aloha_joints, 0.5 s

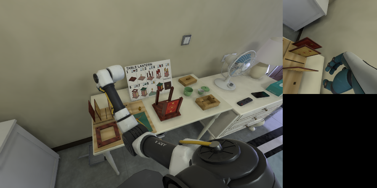R joints 40 -5 86 7 -84 -54, 638 -185 263, 32 -31 -89, 66 75 -2, 20, tips 15 29 124, 24 64 125, 7 64 125, -10 40 66, -21 39 60. Torso joints 445. Base. Head -34 43. Camera 61 -50 752, 60 -41 -69, -57 -82 0
[0.696, -0.086, 1.506, 0.117, -1.468, -0.946, 0.21, 0.015, 0.029, 0.124, 0.024, 0.064, 0.125, 0.007, 0.064, 0.125, -0.010, 0.040, 0.066, -0.021, 0.039, 0.060, 0.445, 0.000, 0.000, 0.000, -0.602, 0.754]

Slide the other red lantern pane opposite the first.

[0.869, -0.190, 1.082, 0.272, -1.309, -1.236, 0.21, 0.015, 0.029, 0.125, 0.024, 0.064, 0.125, 0.007, 0.064, 0.125, -0.010, 0.040, 0.066, -0.021, 0.039, 0.060, 0.445, 0.000, 0.000, 0.000, -0.601, 0.754]
